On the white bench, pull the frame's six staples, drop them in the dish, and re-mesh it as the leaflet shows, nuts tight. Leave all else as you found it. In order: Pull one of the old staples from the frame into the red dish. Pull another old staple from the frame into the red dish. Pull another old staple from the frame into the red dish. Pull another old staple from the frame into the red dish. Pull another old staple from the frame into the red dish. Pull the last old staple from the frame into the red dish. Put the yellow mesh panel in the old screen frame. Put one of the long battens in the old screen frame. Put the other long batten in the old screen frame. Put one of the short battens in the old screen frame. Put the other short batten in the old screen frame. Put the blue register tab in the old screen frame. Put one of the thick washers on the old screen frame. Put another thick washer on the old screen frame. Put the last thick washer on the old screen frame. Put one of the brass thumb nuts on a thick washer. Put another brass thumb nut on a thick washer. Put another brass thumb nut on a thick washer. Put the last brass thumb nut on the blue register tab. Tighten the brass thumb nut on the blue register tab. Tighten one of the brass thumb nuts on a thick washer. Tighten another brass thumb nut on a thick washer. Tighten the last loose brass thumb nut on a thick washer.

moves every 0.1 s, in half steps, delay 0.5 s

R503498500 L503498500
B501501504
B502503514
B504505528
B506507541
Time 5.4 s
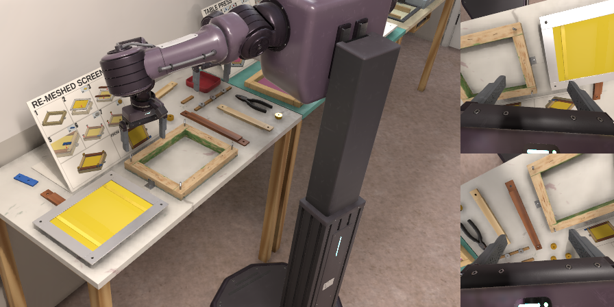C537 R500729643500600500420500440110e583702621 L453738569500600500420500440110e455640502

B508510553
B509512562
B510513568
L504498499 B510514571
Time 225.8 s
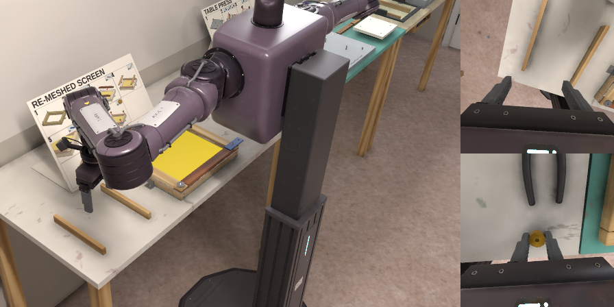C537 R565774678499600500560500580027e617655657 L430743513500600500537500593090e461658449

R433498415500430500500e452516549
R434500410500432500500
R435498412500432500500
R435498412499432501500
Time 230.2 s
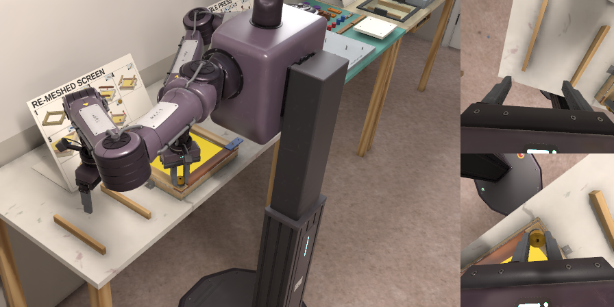C537 R479767562501600500402501479025e491672629 L430743513500600500537500593090e460658449

R501502501501604501500e499498499
R504502501501604501500e500500500
R504502501500604500500e500500500
R503502500500604500500e501506501
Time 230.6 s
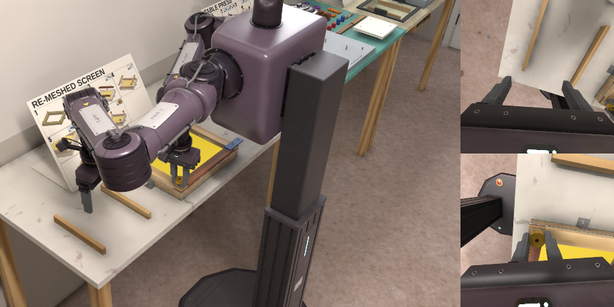C537 R479767562501600500416501555025e492674630 L430743513500600500537500593090e461658449

R501502501500604500500e500502497
R501502501500604500500e500502497
R501502501500604500500e500502497
R503502500500604500500e500504497
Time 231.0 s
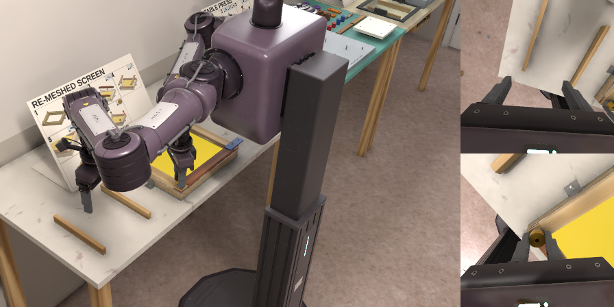C537 R479767562500600500480501598025e492674630 L430743513500600500537500593090e461658449

R504502501500604500500e499500496
R504502501500602500500e500502497
R503502500500602500500e499500496
R501502501500604500500e500504497
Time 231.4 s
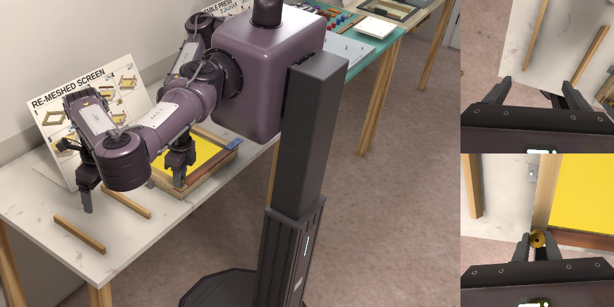C537 R479767562500600499556500583025e492674630 L430743513500600500537500593090e461658449

R501502501500604500500e500502497
R503502500500602500500e500504497
R503502500500602500500e499500496
R503502500500604500500e500502497
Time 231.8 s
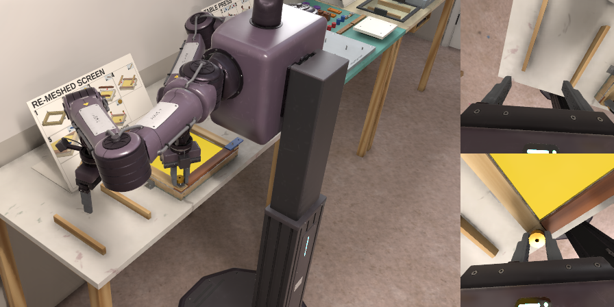C537 R479767562500600500598500518025e492674630 L430743513500600500537500593090e461658449

R503502500500604500500e500500500
R503500503500602500500
R503498500500594500500e507520504
R503492500500558500500
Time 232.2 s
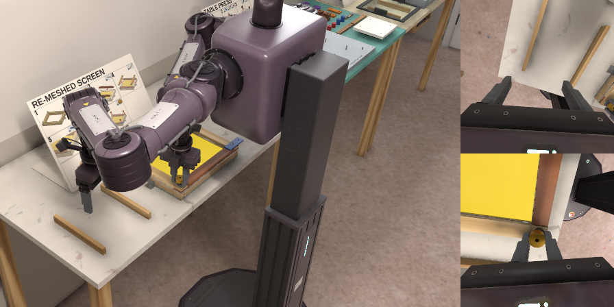C537 R479767562500600500582500443025e492674630 L430743513500600500537500593090e461658449

R503488500500520500500
hold
hold
hold
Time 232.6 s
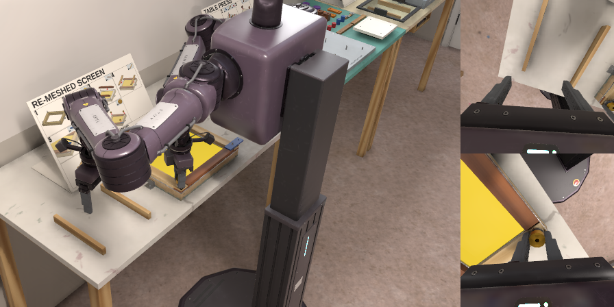C537 R479768562500600500519500402025e493677630 L430743513500600500537500593090e461658449

R503488500500500500510
hold
hold
hold
hold
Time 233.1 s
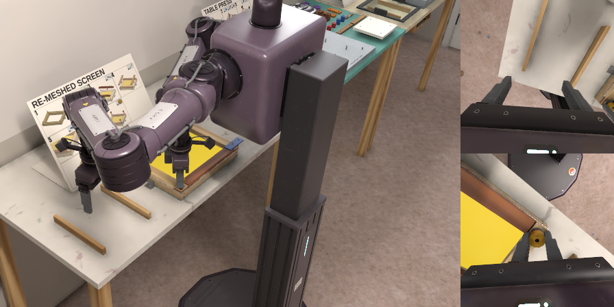C537 R479768562500600500510500401025e493678630 L430743513500600500537500593090e461658449

hold
R503488503500500500504e494482500
R501460507e487448504
R499454527501486501500e489424517
R495472559500458500500e505432541
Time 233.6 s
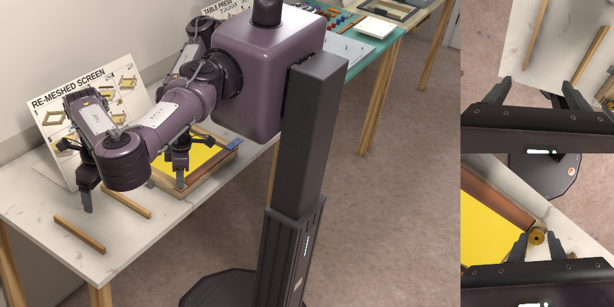C537 R479766562500600500510500401035e493677631 L430743513500600500537500593090e461658449

R491490586500440500500e521448562
R487498599500436500500
R487500599500436500500
R487500599500436500500e540476565
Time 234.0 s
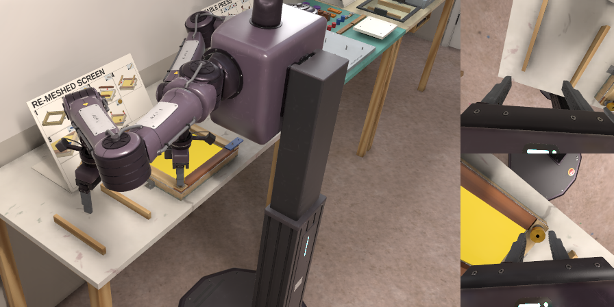C537 R479761563500600500512500401039e491667632 L430743513500600500537500593090e461658449

R488500598500436500500
R487498596500434500500
R487500596500434500500
R487500599500436500500
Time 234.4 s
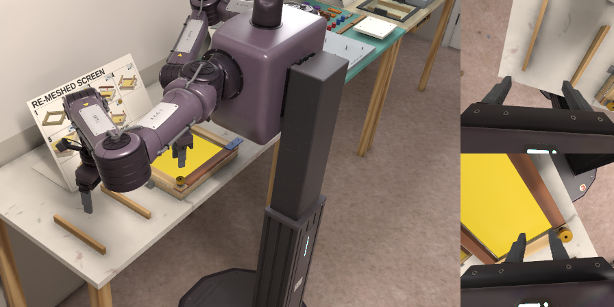C537 R476759583500600500554501416039e498657647 L430743513500600500537500593090e461658449

R487500599500436500500
R488500598501434501500e530466521
R487500599501434501500e527472518
R486498598500434500500e534490525
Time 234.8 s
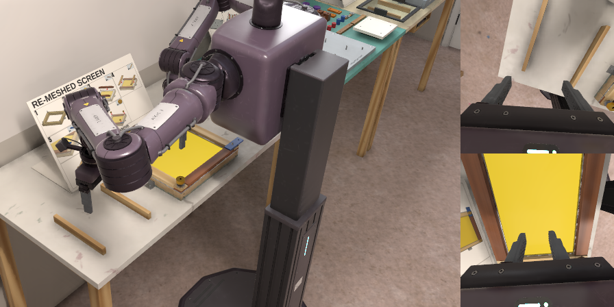C537 R473759604500600500588500452039e508651659 L430743513500600500537500593090e461658449

R487502599500434500500e537506528
R487504599500436500500e530518524
R488508598500436500500e527520521
R488514595501436501500e519528515
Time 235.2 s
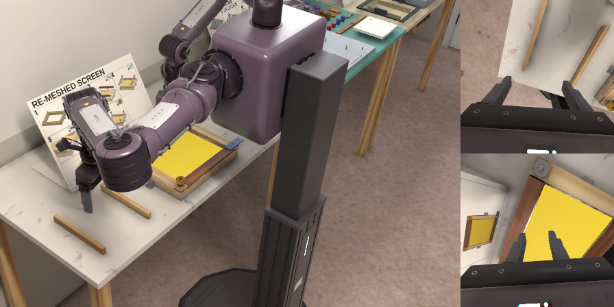C537 R469759626500600500600500500039e516644665 L430743513500600500537500593090e461658449

R490516582501442501500e513526510
R492516565500452500500e503522503 Le496500504
R496510541500468500500e497516500
R500502517501486501500
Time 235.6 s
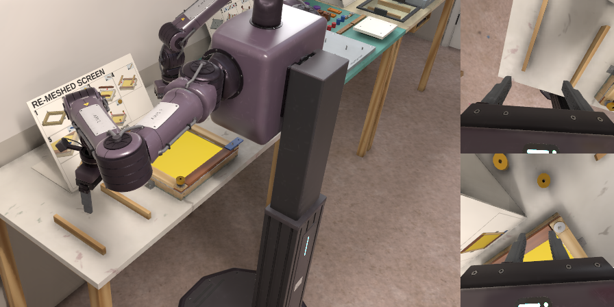C537 R466760648500600499588500548039e523647671 L430743513500600500537500593090e461658449

R503502503501496501500
hold
hold
hold
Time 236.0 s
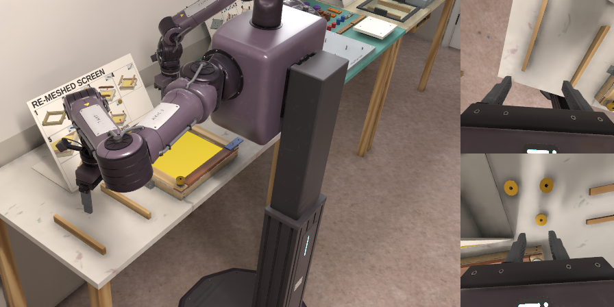C537 R463764665500600499562500578039e525651672 L430743513500600500537500593090e461658449

hold
hold
R506500500
hold
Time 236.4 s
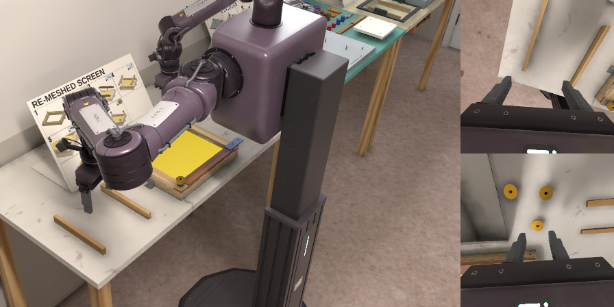C537 R463764666500600500559500580039e525652672 L430743513500600500537500593090e461657449

hold
R503498500
R503502500
R503520500
R503542500
R501554501e487548493
R501554501e487552493
R504548501e489540492
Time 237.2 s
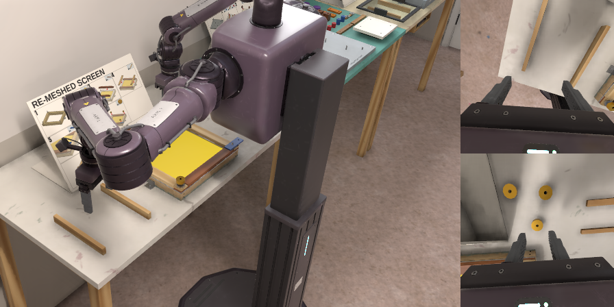C537 R464764666500600500559500580039e525652672 L430743513500600500537500593090e461658449

R503538500e491532492
R503520500e494520494
Re493504496
hold
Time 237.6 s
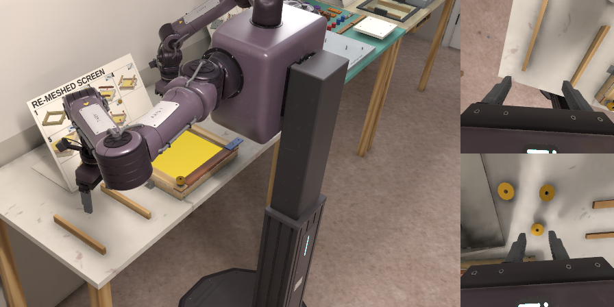C537 R463774666500600500559500580039e523660671 L430743513500600500537500593090e461658449

R503498500500500500461
R503500500
hold
hold
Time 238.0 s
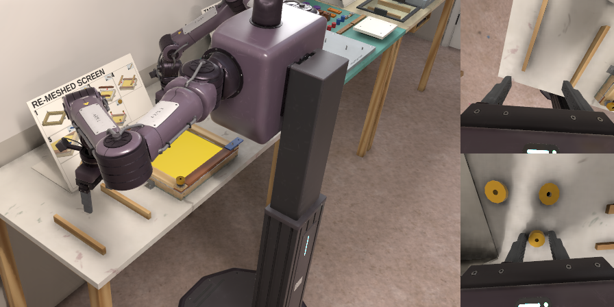C537 R464781666500600500559500580039e522664670 L430743513500600500537500593090e461658449

hold
hold
hold
hold
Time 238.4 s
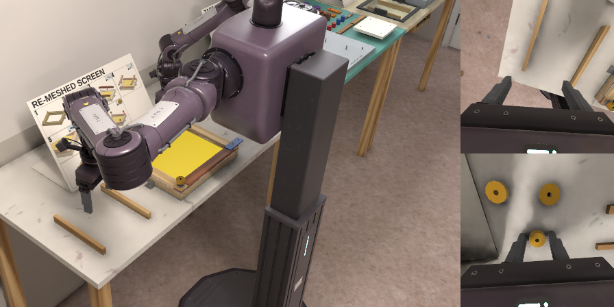C537 R463781666500600500559500580037e521664670 L430743513500600500537500593090e461657449

R503466500
R504432499
R511412494
R521414487500496500500
R535436478500472500500
R545466468499444499500
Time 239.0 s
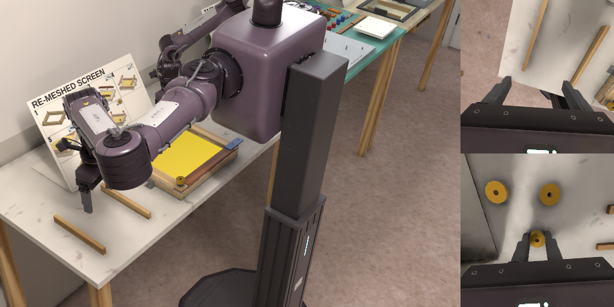C537 R464781666500600500559500580025e522662671 L430743513500600500537500593090e461657449

R542486463499434499500
R532496464500434500500
R518498459500432500500e493494496
R504498448499430499500e480504492
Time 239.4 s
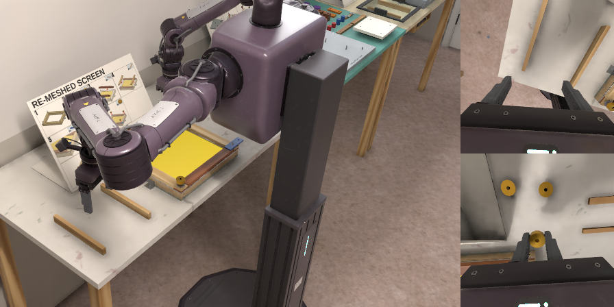C537 R466762664499600500556500583025e530652675 L430743513500600500537500593090e461657449

R487498437500430500500e462498482
R474500430500430500500e445490471
R459500421500432500500
R450498417500434500500
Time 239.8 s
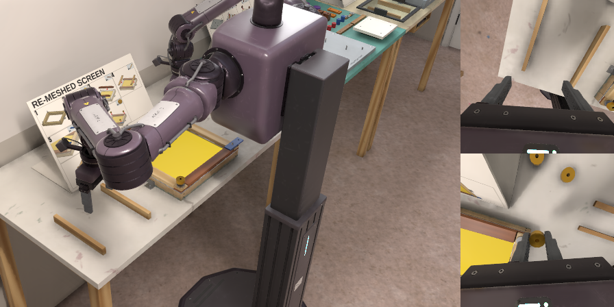C537 R474760656500600500509500600025e532648676 L430743513500600500537500593090e461658449

R448498421500432500500
R450498428499432501500
R450498431499432501500
R448498433499430501500
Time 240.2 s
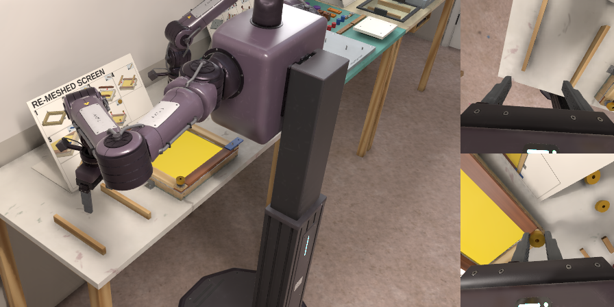C537 R470760642500600500456500590025e520647669 L430743513500600500537500593090e461658449

R448500430500430500500
R448504430500430500500
R450508431499430501500
R453512437499432501500e464530434
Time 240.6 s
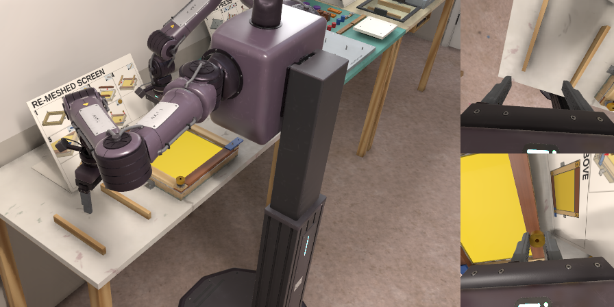C537 R457760624501600500417500555025e506646657 L430743513500600500537500593090e461658449

R461516445500440503500e472540445
R470516457500450503500e478530445
R483506475500470500500
R497500492500490500500
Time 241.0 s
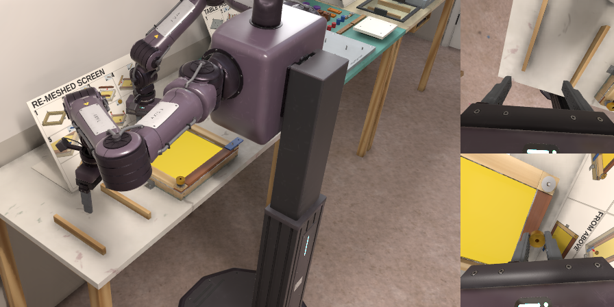C537 R445761609501600500400501503025e494646640 L430743513500600500537500593090e461658449

hold
hold
hold
hold
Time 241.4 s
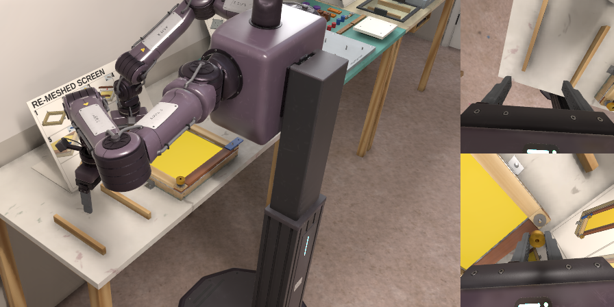C537 R436764597500600500408500462025e489652629 L430743513500600500537500593090e461658449

R511504486e497516500
R515510473e497528497
R513508481
R507504493
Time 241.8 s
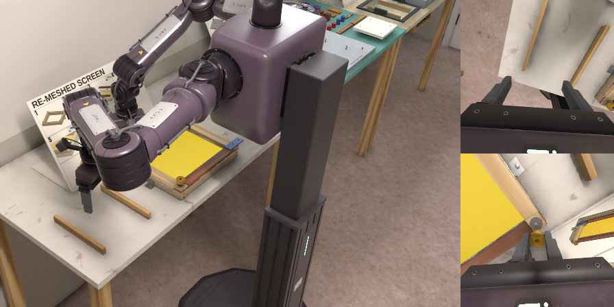C537 R436764597500600500408500460025e489652629 L430743513500600500537500593090e461658449

R503502500
R503506500
R503506500
R503504500499506501500
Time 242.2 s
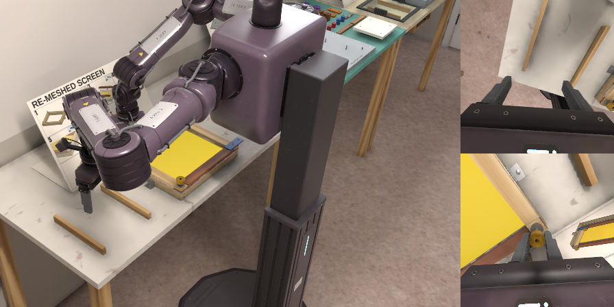C537 R438766593500600500408500460025e489655630 L430743513500600500537500593090e461659449

R503502500500542500500
R503502500500582500500
R503502500499598501500
R503502500500602500500
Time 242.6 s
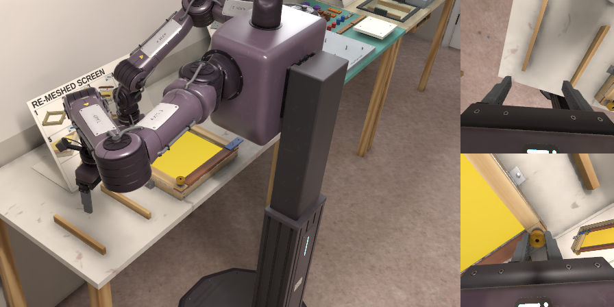C537 R438767593500600500408500460025e489656629 L430743513500600500537500593090e461658449

R503502500500602500500
R503502500499602501500
R503502500500602500500e506526500
R503502500500602500500
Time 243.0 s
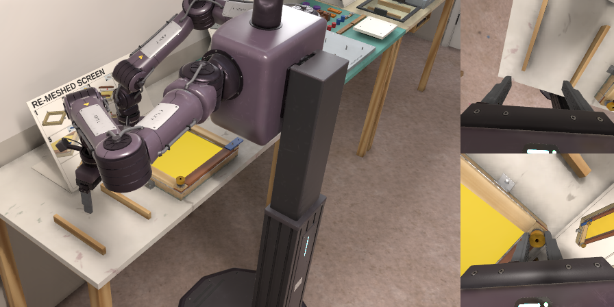C537 R438767593500600500400500501025e490661632 L430743513500600500537500593090e461658449

R503502500500602500500
R503502500500602500500
R503502500500602500500
R503502500500600500500
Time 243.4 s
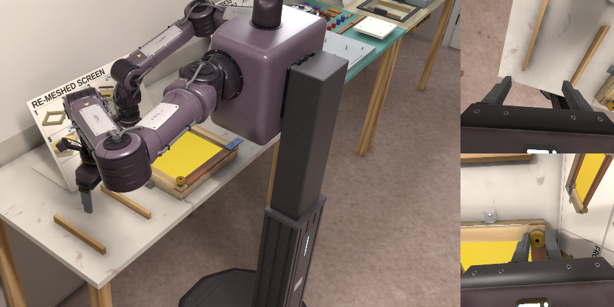C537 R438767593500600500429500571025e492667633 L430743513500600500537500593090e461658449

R503502500501600501500
R503502500500602500500e503516497
R503502500500602500500e499502496
R503502500500602500500
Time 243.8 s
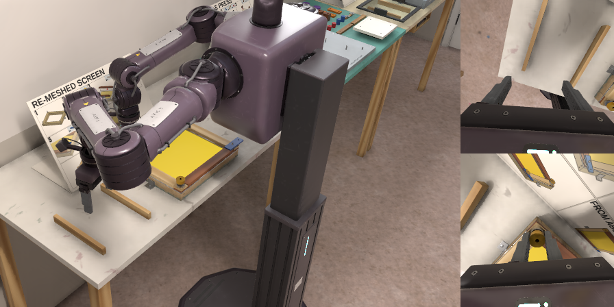C537 R438767593500600500500500600025e493673634 L430743513500600500537500593090e461657449

R503502500500602500500e499500496
R503502500500602500500
R503502500500600500500e499504493
R503502500500600500500e497494494
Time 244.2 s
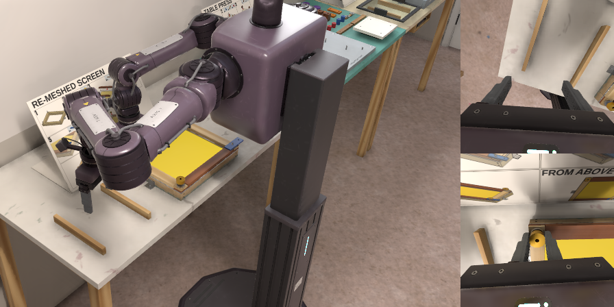C537 R438767593500600500570500572025e494676635 L430743513500600500537500593090e461658449

R503502500500602500500e497498494
R503502500500602500500e497500494
R503502500500602500500e499500496
R503502500500600500500e499500496
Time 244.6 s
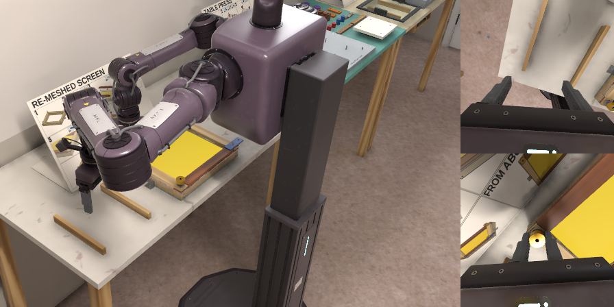C537 R438767593500600500600500502025e495677635 L430743513500600500537500593090e461658449

R503502500500600500500
R503502500500600500500e500504494
R503502500500602500500e497494494
R503500500500594500500e499498496
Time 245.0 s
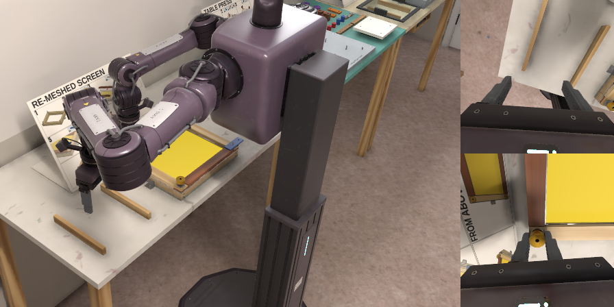C537 R438767593500600500573500431025e494676635 L430743513500600500537500593090e461658449

R503496500500558500500
R503492500500520500500
hold
hold
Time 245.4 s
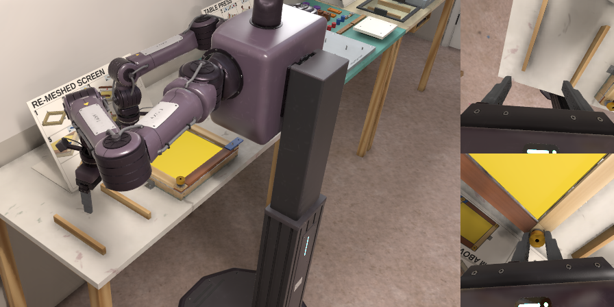C537 R438767593500600500504500400025e494677635 L430743513500600500537500593090e461657449

R503492500500500500510
hold
hold
hold
